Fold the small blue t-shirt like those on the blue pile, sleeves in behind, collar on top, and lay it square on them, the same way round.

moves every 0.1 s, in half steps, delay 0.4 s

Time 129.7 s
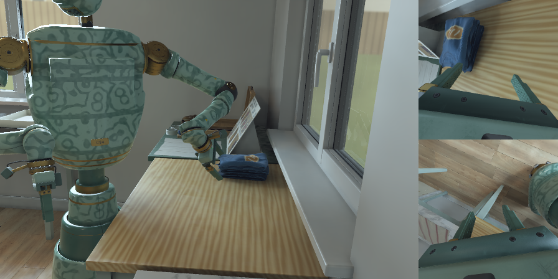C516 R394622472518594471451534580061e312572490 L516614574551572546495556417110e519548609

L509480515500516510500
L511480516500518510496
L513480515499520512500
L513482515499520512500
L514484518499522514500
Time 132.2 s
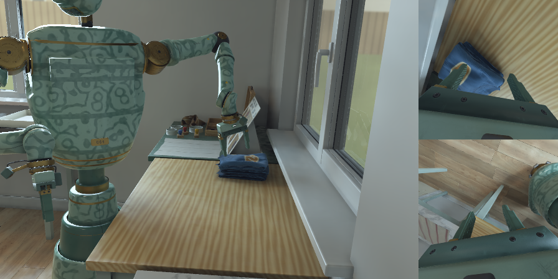C516 R394621472518594471451534580061e312572490 L533606598523597505407523471091e509499643

L511518519500522513497
L511520519500522513500
L509520517499520512500
L508520516500516510500
L506518515499514507500
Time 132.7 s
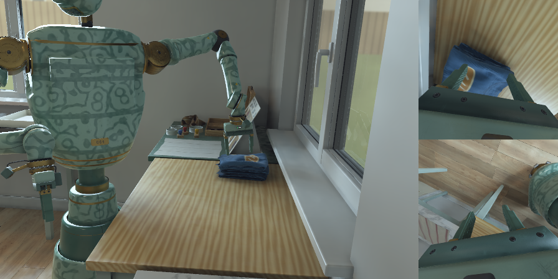C516 R394621472518594471451534580061e312572490 L536610604512599502401512491088e509498642

L504510508
hold
hold
hold
L499504502
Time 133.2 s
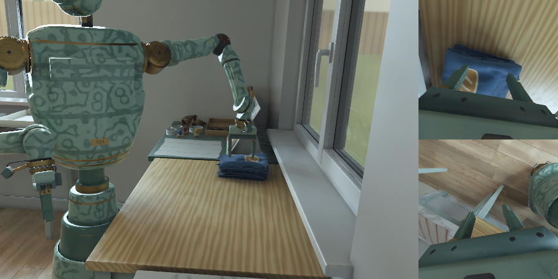C516 R394621472518594471451534580061e312572490 L538616609500600500400500509085e511502641

L499508502502502501500
L500510500
L500508500500500500500
L500508500
L499508502
L500510500
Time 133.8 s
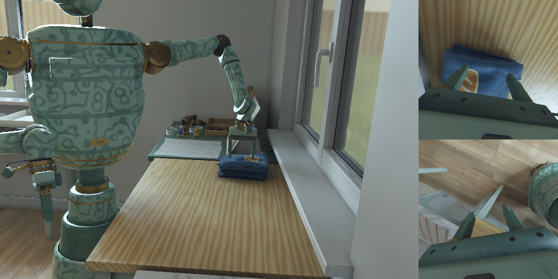C516 R394621472518594471451534580061e312572490 L538617609500600500400500510085e512503641

L500510500
L500508500
L499508502500500500497
L499508502
L500510500
